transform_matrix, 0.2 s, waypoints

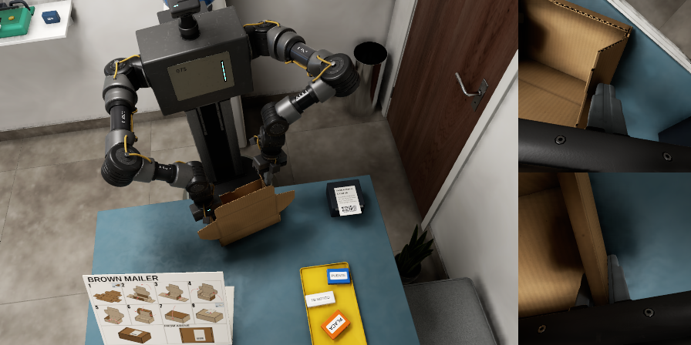R 499 -114 19, 18 2 -98, 13 -99 0, 9. L 469 119 150, 18 -18 -97, -19 96 -22, 0. Base. Camera 1265 -56 1489, -53 10 -84, 29 95 -7
right matrix: 0.976 0.129 0.177 0.499 0.127 -0.992 0.022 -0.114 0.178 0.001 -0.984 0.019; gripper: 0.009
left matrix: -0.965 -0.194 0.177 0.469 -0.226 0.957 -0.183 0.119 -0.134 -0.216 -0.967 0.150; gripper: 0.000
base: 0.000 0.000 0.000

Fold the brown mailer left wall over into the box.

right matrix: 0.976 0.132 0.176 0.499 0.130 -0.991 0.021 -0.114 0.177 0.002 -0.984 0.017; gripper: 0.000
left matrix: -0.967 -0.182 0.177 0.469 -0.214 0.960 -0.181 0.117 -0.137 -0.213 -0.967 0.150
base: 0.000 0.000 0.001
